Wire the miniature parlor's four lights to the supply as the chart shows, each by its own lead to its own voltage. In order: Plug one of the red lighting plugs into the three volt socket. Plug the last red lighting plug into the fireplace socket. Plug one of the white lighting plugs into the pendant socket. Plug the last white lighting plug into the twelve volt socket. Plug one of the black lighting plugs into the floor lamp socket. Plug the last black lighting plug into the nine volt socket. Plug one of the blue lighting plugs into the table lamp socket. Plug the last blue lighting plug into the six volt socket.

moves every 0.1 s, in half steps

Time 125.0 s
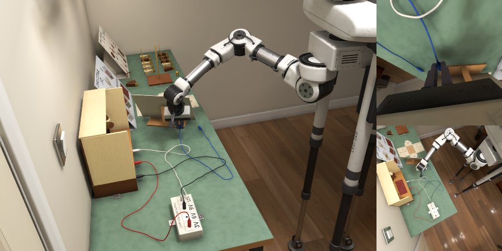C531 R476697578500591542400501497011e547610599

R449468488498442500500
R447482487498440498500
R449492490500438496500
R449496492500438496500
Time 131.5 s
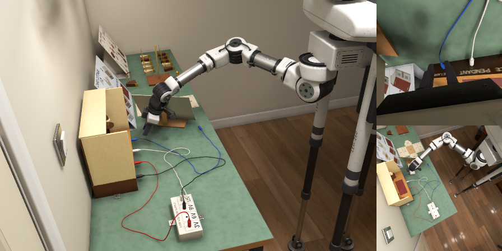C531 R440697571456589515502517402026e544617599

R595498520490550497500
R595504520490552499500
R593508520490552499500
R592510522490552499500
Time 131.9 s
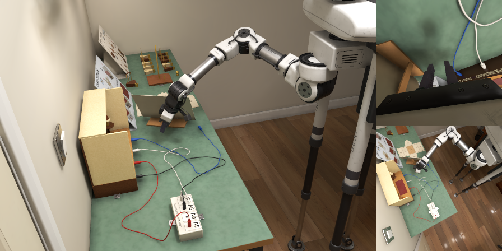C531 R460698576464590523465510407026e553610605

R592510524492552501500e543498532
R592512524492552501500e545518538
R588512526494554501500e543512534
R586510529494554501500
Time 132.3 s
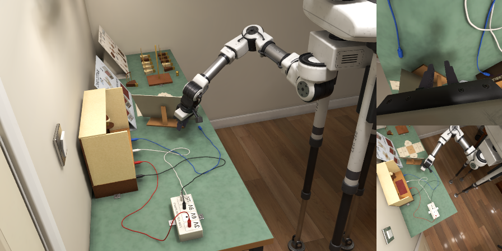C531 R480700581473591531432504427026e563610612

R581510533494552501500
R575510539494550499500
R559508541492542499500
R543506538492534499500
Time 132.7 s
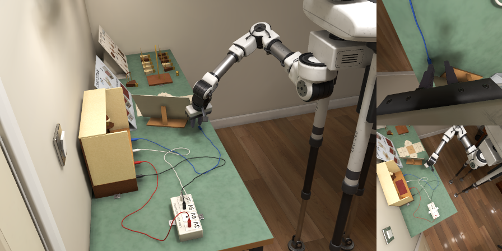C531 R496702589484593534410500456026e573609617

R530506531494526497500
R518504522496518498500
R509504513498510500500
R503502506498504500500
